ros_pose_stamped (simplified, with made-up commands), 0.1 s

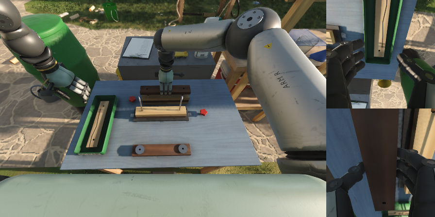R 628 -13 121, 0 0 -100, -100 -2 0, 50, tips 0 -34 144, 23 33 146, 0 33 146, -23 33 146. L 460 376 253, 0 0 -100, -3 100 0, 60, tips 0 40 145, 23 -38 147, 0 -38 147, -23 -37 147. Base. Head 0 56. Camera 128 2 656, 56 0 -83, 0 -100 0
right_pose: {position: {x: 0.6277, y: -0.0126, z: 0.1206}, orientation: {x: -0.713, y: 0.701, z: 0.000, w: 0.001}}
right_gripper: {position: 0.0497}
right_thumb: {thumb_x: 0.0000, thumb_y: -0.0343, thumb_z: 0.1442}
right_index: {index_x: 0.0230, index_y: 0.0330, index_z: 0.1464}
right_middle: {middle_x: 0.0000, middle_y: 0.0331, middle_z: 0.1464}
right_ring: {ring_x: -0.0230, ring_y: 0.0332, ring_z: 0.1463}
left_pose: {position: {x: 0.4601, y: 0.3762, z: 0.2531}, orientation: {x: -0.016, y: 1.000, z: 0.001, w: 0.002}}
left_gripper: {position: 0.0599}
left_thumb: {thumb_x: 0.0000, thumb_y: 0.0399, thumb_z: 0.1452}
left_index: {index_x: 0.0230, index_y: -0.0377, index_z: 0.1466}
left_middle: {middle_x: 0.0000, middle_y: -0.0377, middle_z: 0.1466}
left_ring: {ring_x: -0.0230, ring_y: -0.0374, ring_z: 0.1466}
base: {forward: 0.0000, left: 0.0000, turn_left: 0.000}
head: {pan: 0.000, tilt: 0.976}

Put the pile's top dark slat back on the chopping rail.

right_pose: {position: {x: 0.6231, y: -0.0114, z: 0.1699}, orientation: {x: -0.713, y: 0.701, z: 0.000, w: 0.000}}
right_gripper: {position: 0.0350}
right_thumb: {thumb_x: 0.0000, thumb_y: -0.0019, thumb_z: 0.1324}
right_index: {index_x: 0.0230, index_y: 0.0142, index_z: 0.1424}
right_middle: {middle_x: 0.0000, middle_y: 0.0143, middle_z: 0.1424}
right_ring: {ring_x: -0.0230, ring_y: 0.0143, ring_z: 0.1423}
left_pose: {position: {x: 0.4595, y: 0.3762, z: 0.2533}, orientation: {x: -0.016, y: 1.000, z: 0.001, w: 0.002}}
left_gripper: {position: 0.0603}
left_thumb: {thumb_x: 0.0000, thumb_y: 0.0398, thumb_z: 0.1453}
left_index: {index_x: 0.0230, index_y: -0.0374, index_z: 0.1467}
left_middle: {middle_x: 0.0000, middle_y: -0.0374, middle_z: 0.1467}
left_ring: {ring_x: -0.0230, ring_y: -0.0375, ring_z: 0.1466}
base: {forward: 0.0001, left: 0.0000, turn_left: 0.000}
